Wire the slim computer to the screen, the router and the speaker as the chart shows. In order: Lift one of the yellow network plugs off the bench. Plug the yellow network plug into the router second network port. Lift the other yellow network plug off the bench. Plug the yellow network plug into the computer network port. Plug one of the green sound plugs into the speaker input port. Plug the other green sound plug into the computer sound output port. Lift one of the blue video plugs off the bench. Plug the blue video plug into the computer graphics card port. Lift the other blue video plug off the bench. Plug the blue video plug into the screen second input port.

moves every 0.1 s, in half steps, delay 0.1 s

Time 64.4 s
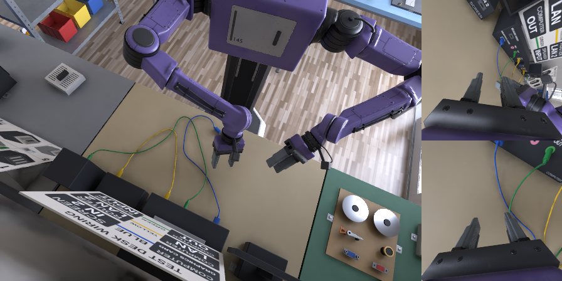C566 R523704318490593465405480477055e459624373 L562685308430560461430430516041e673633367

R497504667563434501500 L466494492497504496500
R497502645553442501500 L471494495497504496500
R496502616545454500500 L477494498
R498500578531468501500 L486496499
hold
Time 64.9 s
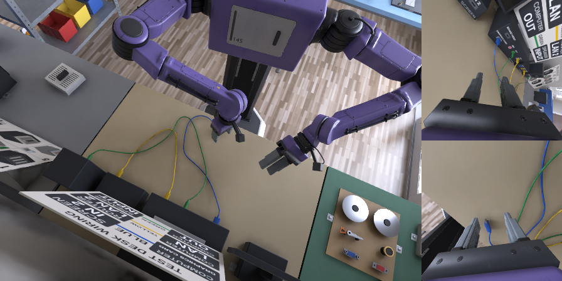C566 R523705349495600501424497435055e452621378 L556684306431561461429432519041e669633360

R500500520
hold
hold
hold
R500514500500498500476
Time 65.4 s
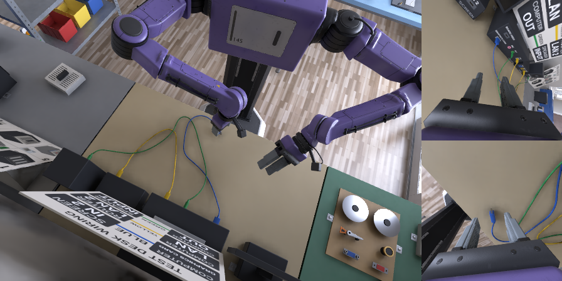C566 R523705352494600506428500431055e452621378 L555684306431561460429432519041e669633360

R500530498
R500546498
R502552498500498500500
R502548500
R500538500
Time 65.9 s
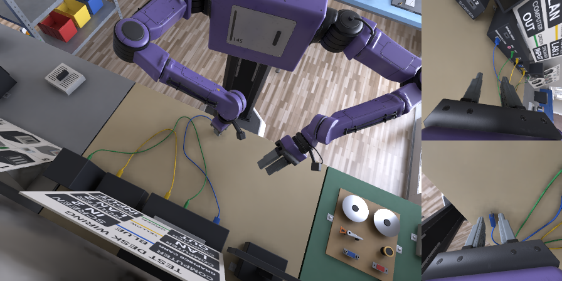C566 R523710352494600506428500430031e453624377 L555684306431561460429432519041e669633360

R500524502
hold
hold
hold
hold
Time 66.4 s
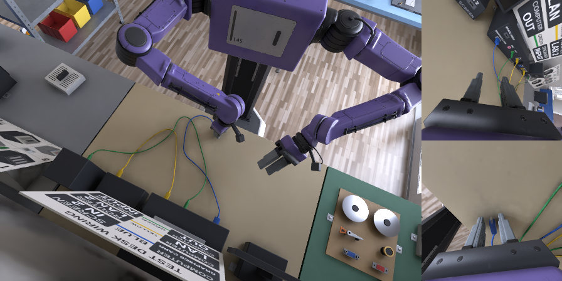C566 R523715352494600506429500430031e454626376 L555684306431561460429432519041e669633360

R500500500500500500469
hold
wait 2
R500494500
R500470500 L498500500
R501444496500502498500 L498502498
